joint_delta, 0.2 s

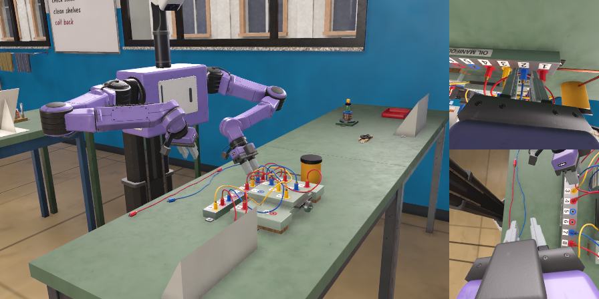R joints 76 76 98 135 -43 -80 -37, 321 -135 169, -22 56 -80, 93 36 0, 27. L joints 70 42 80 128 -125 -96 120, 443 78 50, 60 -5 -80, 8 100 0, 26. Torso joints 832. Base. Camera 1364 -1105 605, -64 71 -29, 75 66 -3

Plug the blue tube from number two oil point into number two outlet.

R499500500499500500499500 L501499501498501501499501 B500500500
